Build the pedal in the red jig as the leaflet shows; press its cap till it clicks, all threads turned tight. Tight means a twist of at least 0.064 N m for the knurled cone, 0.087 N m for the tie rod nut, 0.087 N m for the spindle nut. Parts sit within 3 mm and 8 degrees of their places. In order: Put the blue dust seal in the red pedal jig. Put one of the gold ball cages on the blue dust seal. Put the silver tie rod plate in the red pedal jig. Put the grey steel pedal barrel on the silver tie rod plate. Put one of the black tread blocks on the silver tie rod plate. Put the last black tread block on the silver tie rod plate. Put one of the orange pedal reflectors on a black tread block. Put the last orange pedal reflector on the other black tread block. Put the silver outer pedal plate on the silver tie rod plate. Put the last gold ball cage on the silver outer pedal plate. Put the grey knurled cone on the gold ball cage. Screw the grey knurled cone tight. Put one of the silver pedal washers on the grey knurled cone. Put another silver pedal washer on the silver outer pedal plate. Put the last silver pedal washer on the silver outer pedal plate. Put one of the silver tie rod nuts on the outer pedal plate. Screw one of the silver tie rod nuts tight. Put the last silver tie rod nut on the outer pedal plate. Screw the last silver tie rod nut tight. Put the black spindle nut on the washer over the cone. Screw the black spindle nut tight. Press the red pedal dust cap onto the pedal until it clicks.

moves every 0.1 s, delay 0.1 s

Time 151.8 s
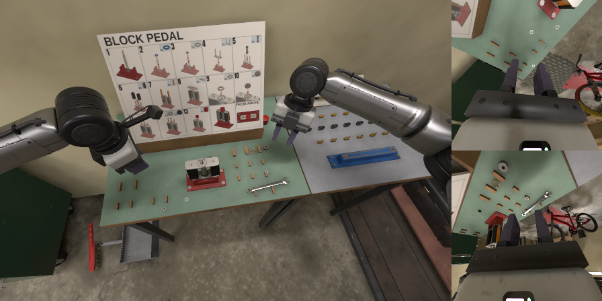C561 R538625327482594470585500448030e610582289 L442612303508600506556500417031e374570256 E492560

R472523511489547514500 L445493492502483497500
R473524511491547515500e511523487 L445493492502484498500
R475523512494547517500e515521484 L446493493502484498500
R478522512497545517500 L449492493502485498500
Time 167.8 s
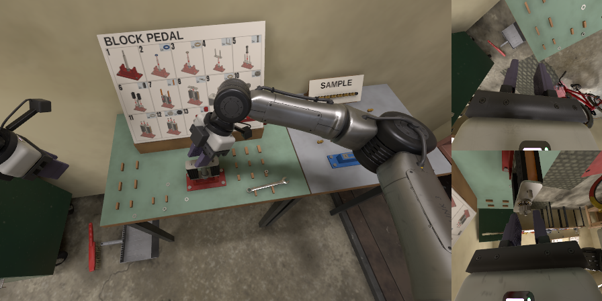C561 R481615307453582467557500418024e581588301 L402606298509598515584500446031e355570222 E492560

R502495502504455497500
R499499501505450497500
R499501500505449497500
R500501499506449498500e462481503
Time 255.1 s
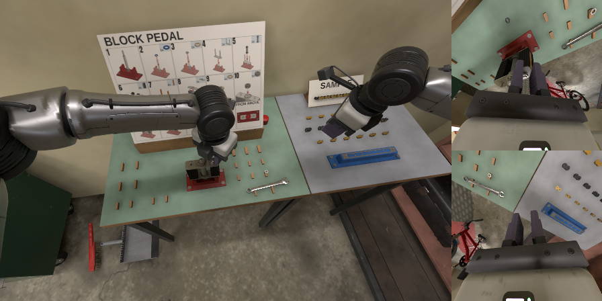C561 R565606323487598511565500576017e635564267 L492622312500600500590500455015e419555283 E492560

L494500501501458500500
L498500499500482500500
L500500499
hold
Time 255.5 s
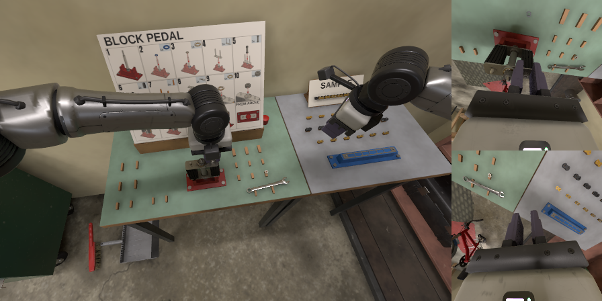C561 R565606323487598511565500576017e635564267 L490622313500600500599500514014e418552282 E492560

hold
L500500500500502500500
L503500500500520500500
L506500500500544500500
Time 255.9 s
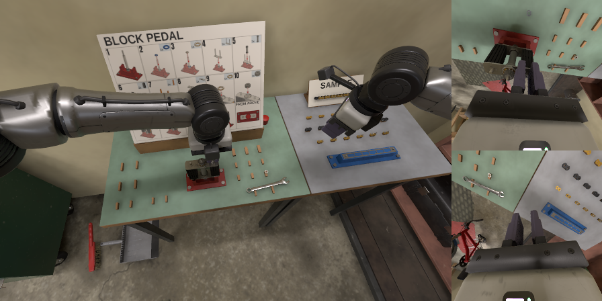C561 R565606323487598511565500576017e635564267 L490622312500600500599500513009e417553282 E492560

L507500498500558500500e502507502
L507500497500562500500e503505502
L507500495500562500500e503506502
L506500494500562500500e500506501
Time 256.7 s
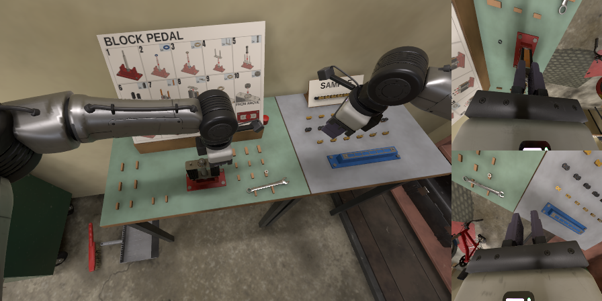C561 R565606323487598511565500576017e635564267 L494622309500600501507501400009e419557283 E492560

L497500493500562500500e494505499
L495500494500562500500e492504498
L494500495499562500500e492505498
L493500496499561500506e493504498
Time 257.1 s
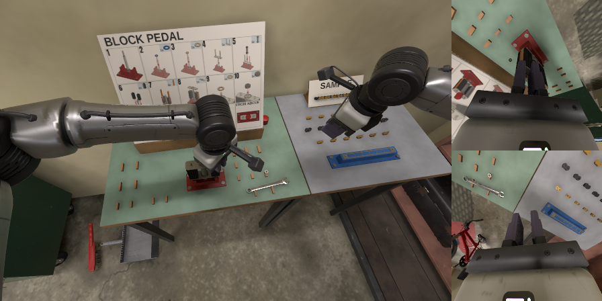C561 R565606323487598511565500576017e635564267 L493622306500600501426500432009e416560283 E492560

L495500498500542500500
L498500499500518500500
hold
L500500500500498500500
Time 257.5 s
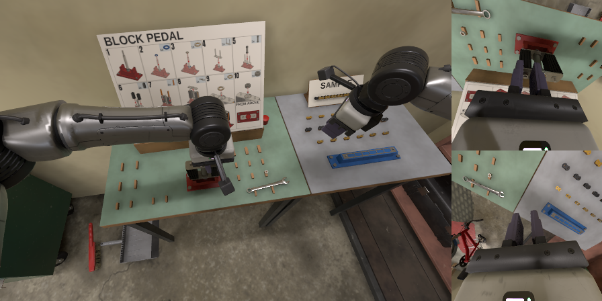C561 R565606323487598511565500576017e635564267 L491622305500600500401500486015e414561282 E492560

L502500501500480500500
L505499502500456500500
L507499504500442500500e508495502
L506500505500438500500e509493502
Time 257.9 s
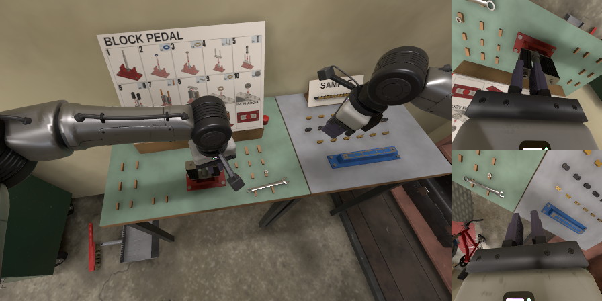C561 R565606323487598511565500576017e635564267 L492622305500600500409500458015e415561283 E492560

L505500506500438500500e508495502
L503500507500437500500e505496501
L501500508500438500500e505496501
L500500508500438500500e503495500
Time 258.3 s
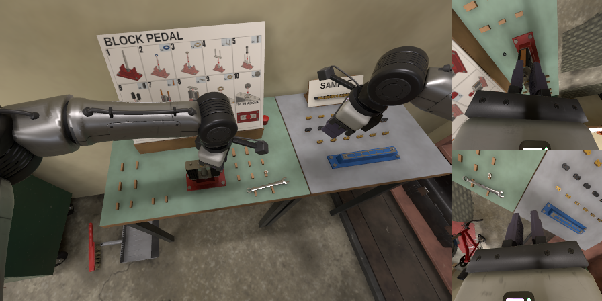C561 R565606323487598511565500576017e635564267 L494622308500600500476500403015e418559283 E492560

L498500507500438500500e503494500
L496500507500438500500e500494499
L495499506500438500500e499495499
L494500505500438500500e497494498
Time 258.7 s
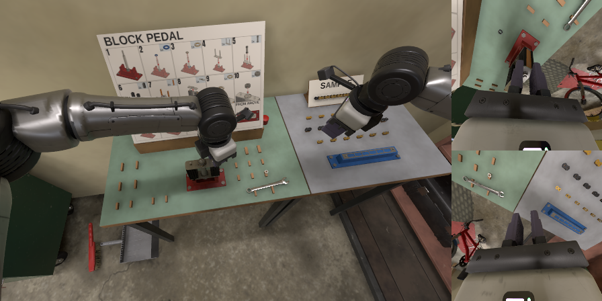C561 R565606323487598511565500576017e635564267 L493622311500600500561500421015e419556283 E492560

L493500503500437500500e498493498
L492500501500439500492e496492497
L494500500500458500500
L497500500500482500500
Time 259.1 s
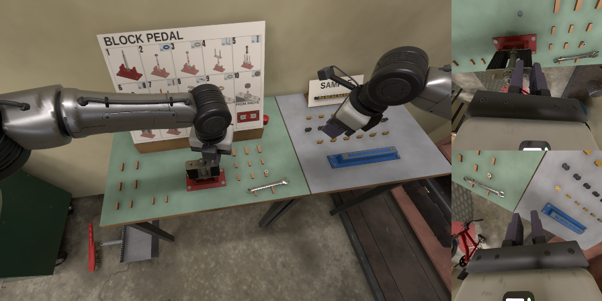C561 R565606323487598511565500576017e635564267 L490622313500600500600500498015e418553282 E492560

hold
hold
hold
hold
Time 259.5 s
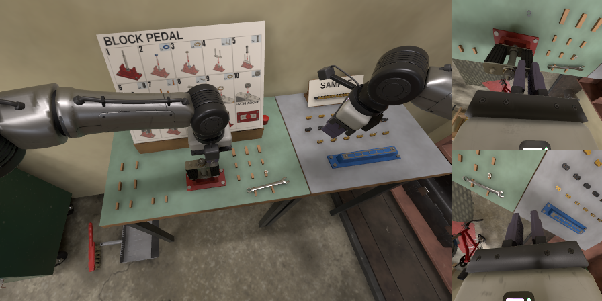C561 R565606323487598511565500576017e635564267 L490622313500600500599500514009e417553282 E492560

hold
L503500500500525500500
L507500499500550500500e505506503
L508500498500562500500e505507503
L507500496500562500500e503506502
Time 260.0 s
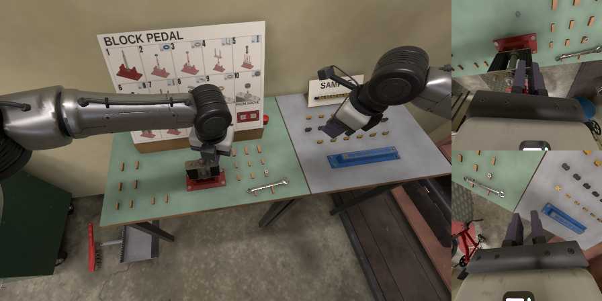C561 R565606323487598511565500576017e635564267 L491622312500600500595500469009e418555283 E492560

L506500495500562500500e503506502
L505500494500562500500e501504501
L503500493500562500500
L502500492500562500500
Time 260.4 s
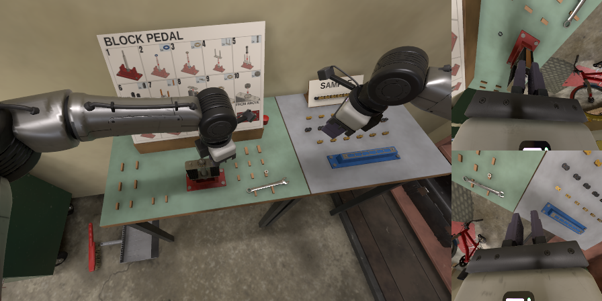C561 R565606323487598511565500576017e635564267 L494622310500600500535500406009e419557283 E492560

L500500492500562500500e497506500
L498500492500562500500e495503499
L496500493499562500500e495504499
L495500494499562500500e492504498
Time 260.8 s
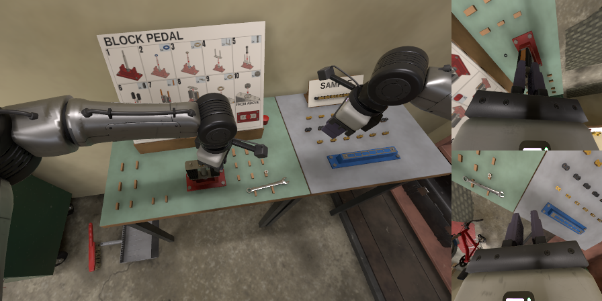C561 R565606323487598511565500576017e635564267 L493622307500600501449501414009e417559283 E492560

L494500495500562500500e493503498
L494500496500558500506e493503498
L496500498500538500500
hold
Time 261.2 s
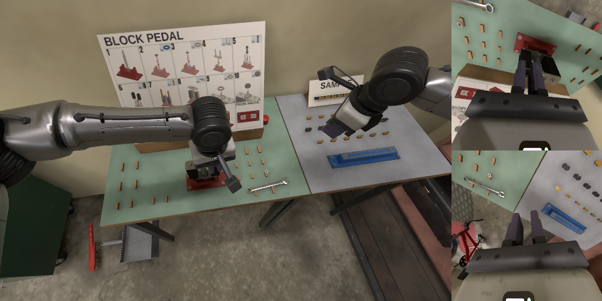C561 R565606323487598511565500576017e635564267 L491622305500600500402500481009e414560282 E492560

L500500500
L500500500
hold
L500500500500496500500
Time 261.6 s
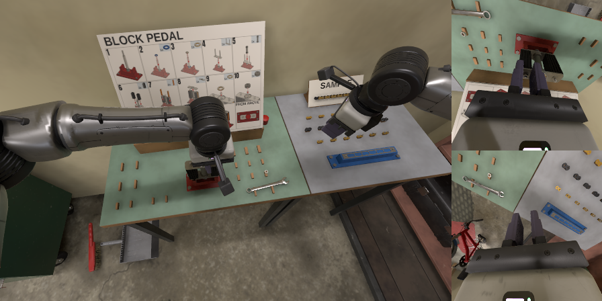C561 R565606323487598511565500576017e635564267 L491622305500600500401500486015e414561282 E492560

L503500501500475500500
L506500503500453500500e507496502
L507499504500441500500e508495502
L506499505500438500500e508495502
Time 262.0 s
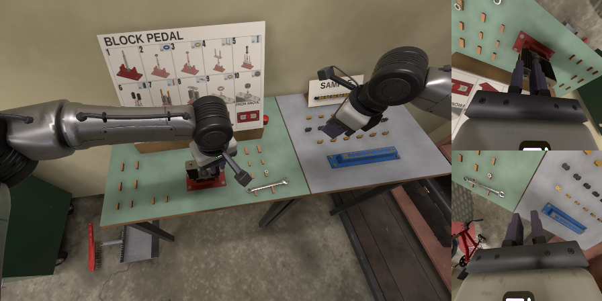C561 R565606323487598511565500576017e635564267 L492622306500600500417500444015e415561283 E492560

L504500506500437500500e508496502
L502500508500437500500e506494501
L501500508500438500500e505497501
L500500508500438500500e503495500
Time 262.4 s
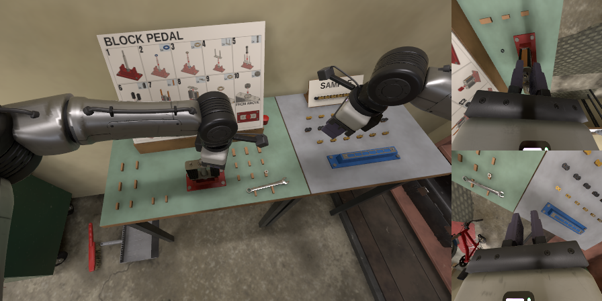C561 R565606323487598511565500576017e635564267 L494622309500600500492500400015e418558283 E492560

L498500507500438500500e502496500
L496500506500438500500e500494499
L494500506500438500500e498492498
L493500505500438500500
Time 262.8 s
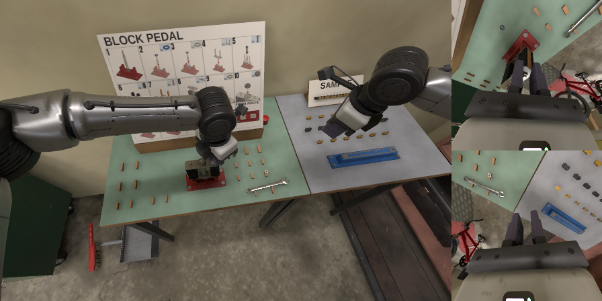C561 R565606323487598511565500576017e635564267 L493622311500600500573500432015e419556283 E492560

L492500502500438500500
L493499501501442500492e495493497
L495500500501463500500e498494498
L498500500500485500500e499497499
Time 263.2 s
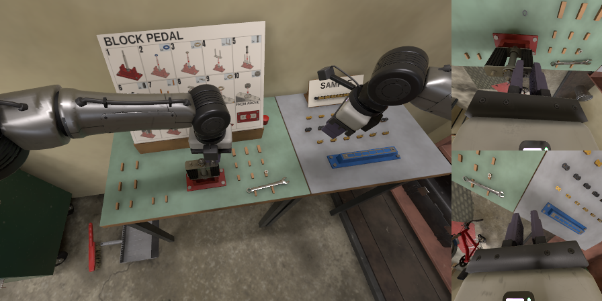C561 R565606323487598511565500576017e635564267 L490622313500600500600500509015e418554282 E492560

L500500500
hold
hold
L501500500500504500500
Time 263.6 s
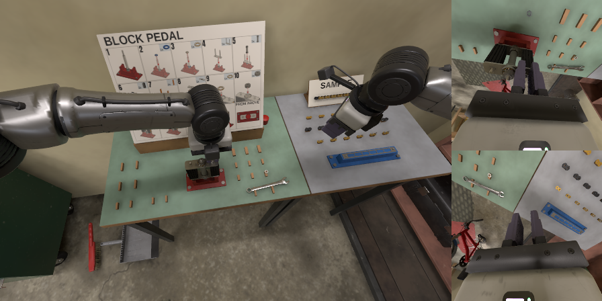C561 R565606323487598511565500576017e635564267 L490622313500600500599500514009e417553282 E492560

L503500500500525500500
L506500499500547500500e503505502
L507500498500558500500e503506502
L507500497500560500500e503506502
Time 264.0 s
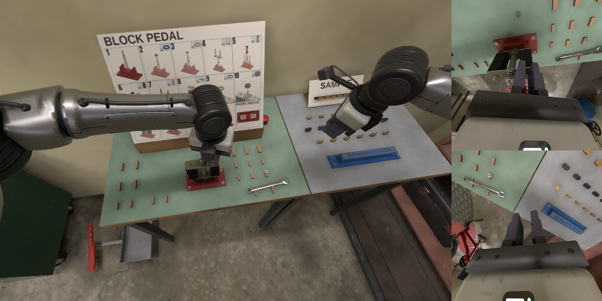C561 R565606323487598511565500576017e635564267 L491622312500600500595500470009e418554283 E492560

L507500495500561500500e502507502
L505500494500561500500e500505501
L504500493499561500500e500506501
L502500493499561500500e497506500
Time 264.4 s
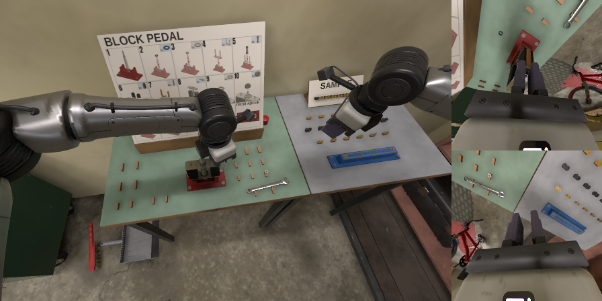C561 R565606323487598511565500576017e635564267 L494622310500600501538501408009e419557283 E492560

L500500492500561500500e497506500
L498500492500561500500e495504499
L497500493500561500500e495505499
L495500494500561500500e492504498
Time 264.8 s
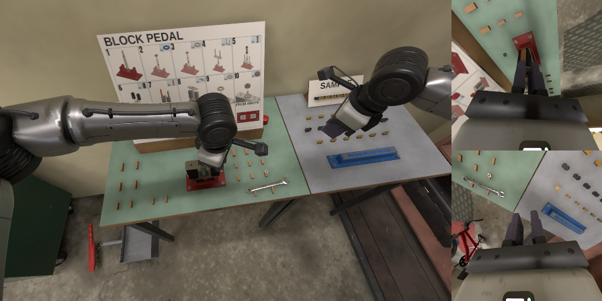C561 R565606323487598511565500576017e635564267 L494622307500600500453500412009e417559283 E492560

L494500495500560500500e493503498
L494500496499556500506e493503498
L495500498499537501500
L498500499
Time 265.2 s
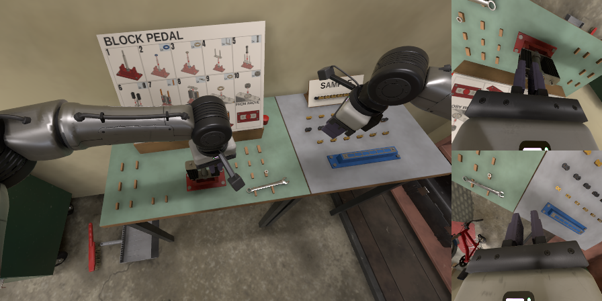C561 R565606323487598511565500576017e635564267 L491622305500600500403500474009e414560283 E492560

L500500499500502500500
L501500500500496500500
L502500502500476500500
L505500503500455500500
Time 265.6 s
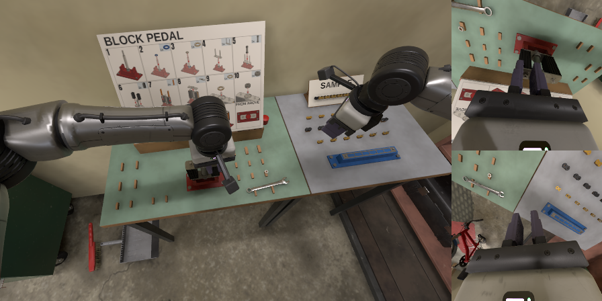C561 R565606323487598511565500576017e635564267 L491622305500600500403500475015e414561283 E492560

L506500504500444500500e508495502
L506500505500443500500e509493502
L504499506501442500500e506494501
L502499507501442500500e505496501
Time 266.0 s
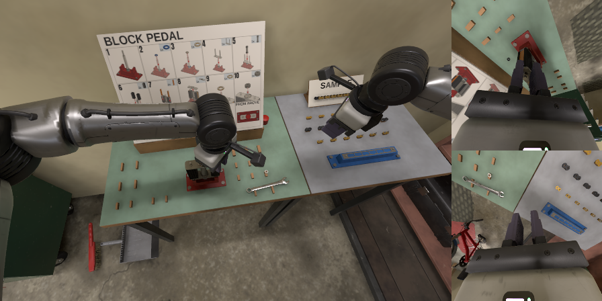C561 R565606323487598511565500576017e635564267 L494622307500600500450500414015e417559283 E492560

L501500507500442500500e505496501
L500500507500442500500e502496500
L498501507500442500500e502496500
L497502506500446500485e502496500
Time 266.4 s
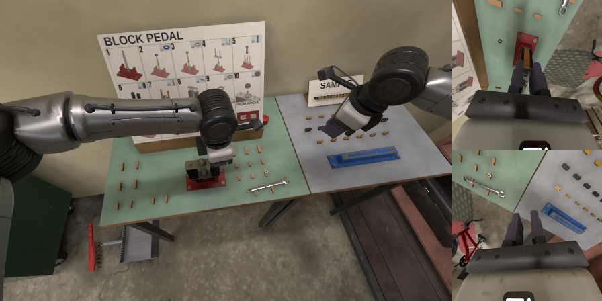C561 R565606323487598511565500576017e635564267 L494622310500600500531500405015e419558283 E492560

L498502504500465500500
hold
L500500500500498500500
hold
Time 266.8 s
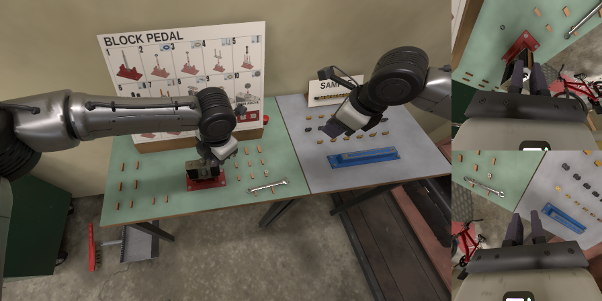C561 R565606323487598511565500576017e635564267 L493623311500600500566500425012e419557283 E492560

hold
hold
hold
L501500498500521500500
L502500495500542500500
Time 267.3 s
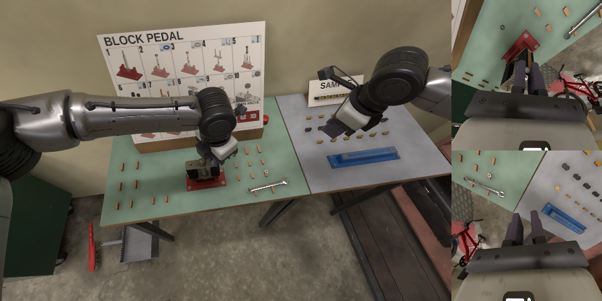C561 R565606323487598511565500576017e635564267 L493623311500600500565500424009e419557283 E492560

L502500494500552500500e499503500
L501500493500552500500e499502500
L500500493500552500500e498504500
L499500494500549500500e495503499
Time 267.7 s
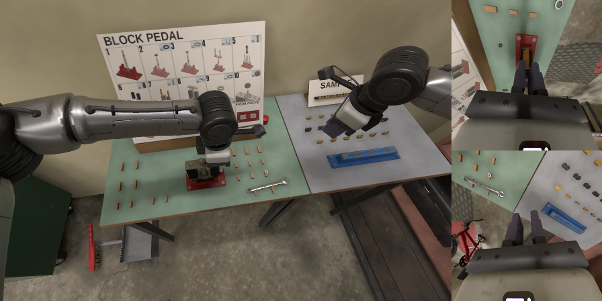C561 R565606323487598511565500576017e635564267 L494623309500600501497501400009e418558284 E492560

L499500496499532500500
hold
L500500500500503500500
hold
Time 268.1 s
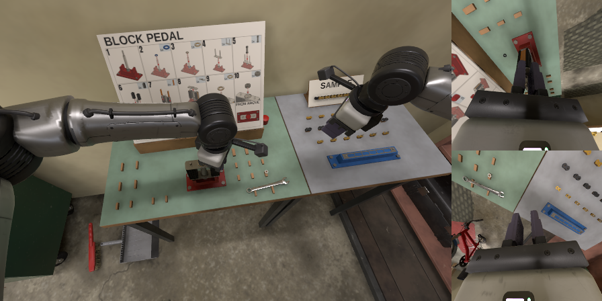C561 R565606323487598511565500576017e635564267 L494623307500600500462500408009e417559283 E492560

hold
L499500498500512500500
L499500497500522500500
L499500498500518500500
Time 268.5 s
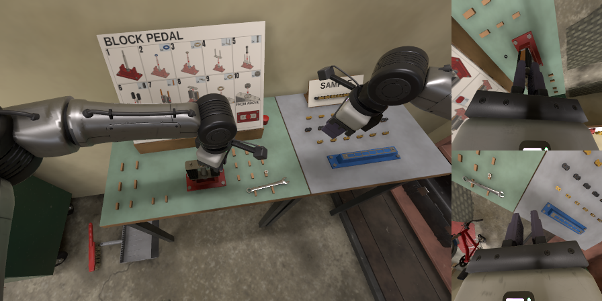C561 R565606323487598511565500576017e635564267 L494623307500600500452500412010e417559283 E492560

hold
hold
hold
L499500499500512500500
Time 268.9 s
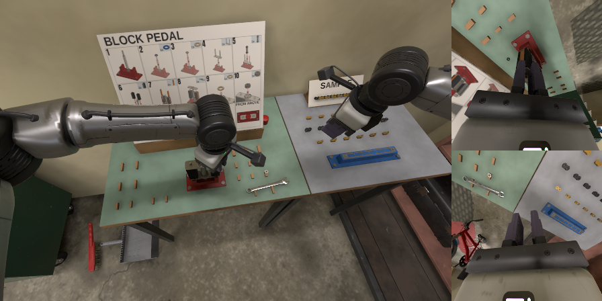C561 R565606323487598511565500576017e635564267 L493623307500600500443500418010e417560283 E492560

L498500498500522500500
L498500498500517500500
L500500499500507500500
hold
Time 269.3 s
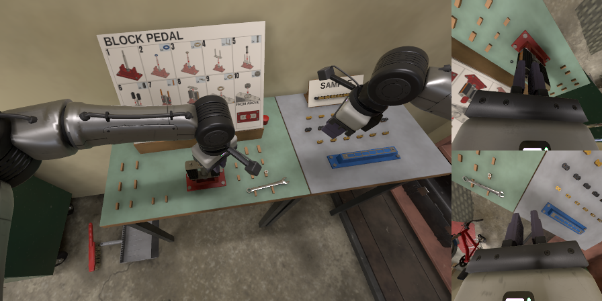C561 R565606323487598511565500576017e635564267 L493623306500600500427500432010e416561283 E492560

hold
L500500500500500500510
L500500500500500500505
hold
hold
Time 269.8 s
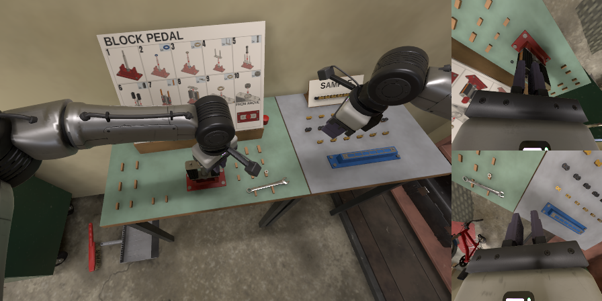C561 R565606323487598511565500576017e635564267 L493623306500600500427500432011e416561283 E492560

L500498500
L500489500e500492499
L499480500500499500500e497485497
L491473499500495500500
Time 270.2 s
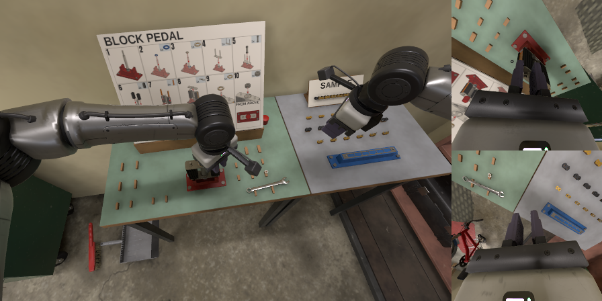C561 R565606323487598511565500576017e635564267 L493621306500600500427500432015e416560283 E492560

R499501500 L481473498499489499500
R494502499500497500500 L464481495498480498500
R488506497499493499500 L451491494498472498500
R479515495498488498500 L444496494498468498500e449496472
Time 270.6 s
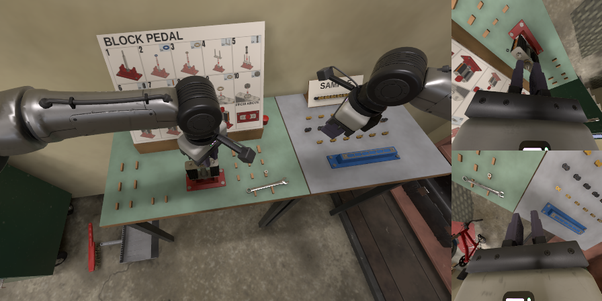C561 R565607323487598511564500577017e635564267 L485611305502600499438500421015e408554279 E492560

R472525493498484497500 L443497494499466497500e451496468
R468532492498481496500 L442497494499466497500e451499464
R466535491498480496500 L442497493499467497500e453502461
R465535490498480496500 L442497494499467497500e456504459
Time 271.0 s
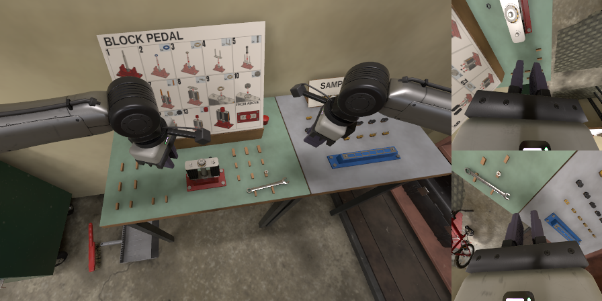C561 R554616320489599506546500589017e629566275 L462610303506600499482501402015e386553266 E492560

R465535490499479496500 L443497494500467497500e460504457
R465534491499479495500 L443497494501466497500e464504455
R466534491499479495500 L443496494501467497500e467504453
R469532491500481496500 L442497495501467497500
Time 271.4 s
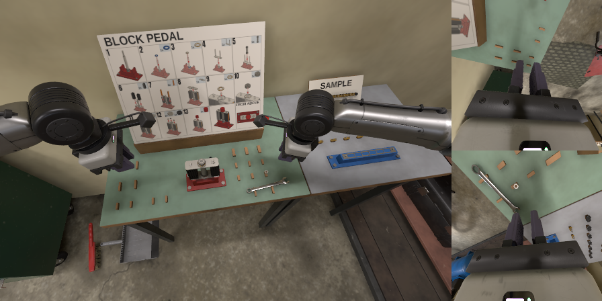C561 R540630316495600501517500598017e617571285 L437608300510599504530500405015e369555248 E492560

R473528492500484497500 L443496495501467498500
R483522495500489498500 L447497495502469498500
R492517498500495499500 L452497496502472498500
R498509500 L464499497501479499500
